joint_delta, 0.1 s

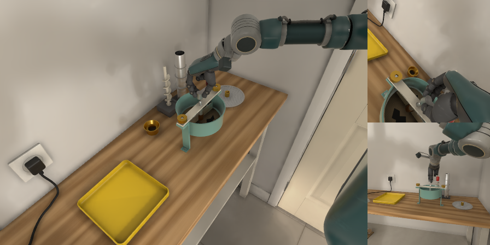R joints 32 58 -48 109 48 -53 21, 520 -200 181, 1 1 -100, 92 40 1, 10, tips 15 36 123, 23 62 125, 5 59 124, -10 42 56, -22 42 51. Torso joints 900. Base. Camera 122 220 640, 53 -46 -71, -69 -73 -4

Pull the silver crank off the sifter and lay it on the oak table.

R478494502541467493547490t502531485i498483493m500486492r500500500l500500500 B500500500
